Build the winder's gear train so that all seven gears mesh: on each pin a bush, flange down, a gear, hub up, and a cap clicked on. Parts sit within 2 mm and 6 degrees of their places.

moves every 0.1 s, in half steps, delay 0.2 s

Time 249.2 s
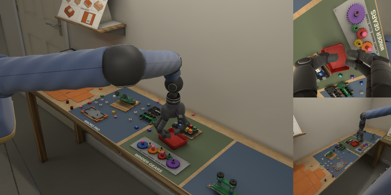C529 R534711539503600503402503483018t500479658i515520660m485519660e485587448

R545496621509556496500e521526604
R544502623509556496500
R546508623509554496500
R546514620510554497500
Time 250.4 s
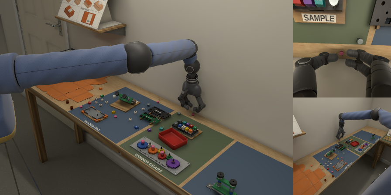C529 R564721603509599509432499574018t500479658i515520660m485519660e488611512

hold
hold
hold
hold
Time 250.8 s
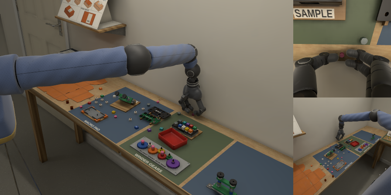C529 R565725603510599510432499573018t500479658i515520660m485519660e489612512

hold
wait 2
R497504499t500501500
R496512497t500503499i500498499m500499499
R496516497t500504500i500496500m500497500
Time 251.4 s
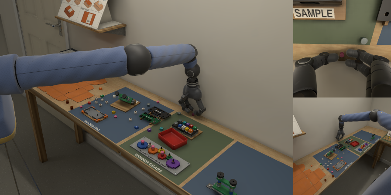C529 R565725603510599510432500573018t500479658i515520660m485519660e489612512

R497514499t500504500i500495500m500495500
Rt500503501i500495501
Rt500503500i500495500m500495500
Rt500503500i500495499m500495500
